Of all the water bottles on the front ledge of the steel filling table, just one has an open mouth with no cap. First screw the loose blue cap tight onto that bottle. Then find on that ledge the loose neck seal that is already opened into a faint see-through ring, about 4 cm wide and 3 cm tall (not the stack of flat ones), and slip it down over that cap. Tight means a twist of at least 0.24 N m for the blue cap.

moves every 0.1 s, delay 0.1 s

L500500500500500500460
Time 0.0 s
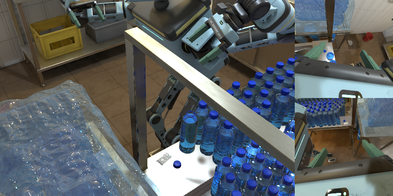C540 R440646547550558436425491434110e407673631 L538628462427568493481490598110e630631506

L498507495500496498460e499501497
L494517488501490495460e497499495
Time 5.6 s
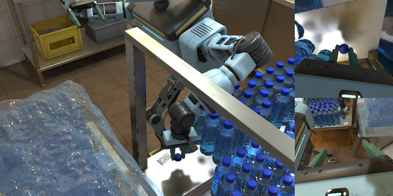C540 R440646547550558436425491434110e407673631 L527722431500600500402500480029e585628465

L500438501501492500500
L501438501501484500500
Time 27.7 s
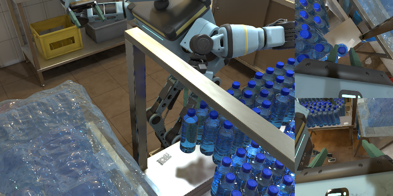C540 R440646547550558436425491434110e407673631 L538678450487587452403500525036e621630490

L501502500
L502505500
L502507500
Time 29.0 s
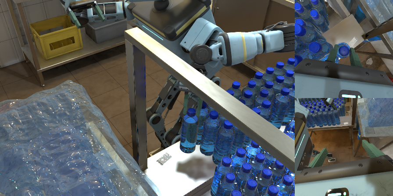C540 R440646547550558436425491434110e407673631 L538688450487587452403500525036e621632489

hold
L500500500500500500516
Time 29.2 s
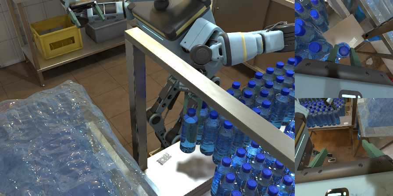C540 R440646547550558436425491434110e407673631 L538688450487587452403500525036e621632489

hold
hold
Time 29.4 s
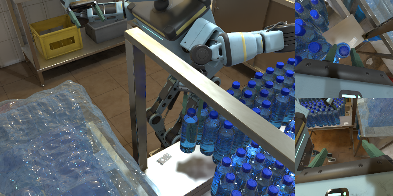C540 R440646547550558436425491434110e407673631 L538688450487587452403500525050e621632489

hold
L500499500
hold
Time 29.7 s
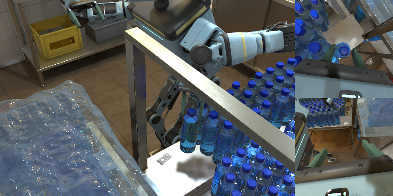C540 R440646547550558436425491434110e407673631 L538688450487587452403500525052e621632489

L500496500
L500490501
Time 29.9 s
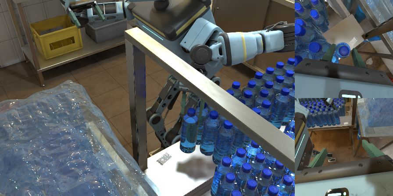C540 R440646547550558436425491434110e407673631 L538688450487587452403500525052e621632489

L501481502
L502473504
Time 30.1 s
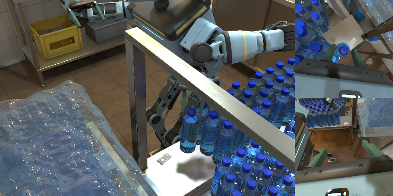C540 R440646547550558436425491434110e407673631 L538685451487587452403500525052e621631490

L502468507
L503468510
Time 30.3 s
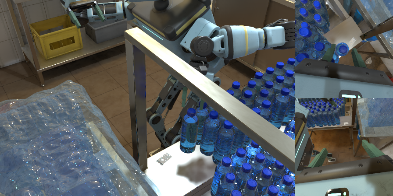C540 R440646547550558436425491434110e407673631 L539679452488587452403500525052e622630491

L503470511
L503474510
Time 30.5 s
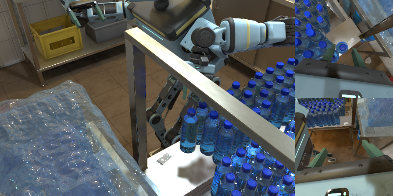C540 R440646547550558436425491434110e407673631 L539673453488587452403500525052e622629493

L502478509
L502483507
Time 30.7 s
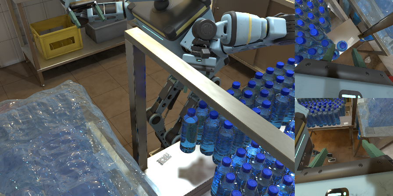C540 R440646547550558436425491434110e407673631 L540666456488587452403500525052e622627495

L501489504
L500495502
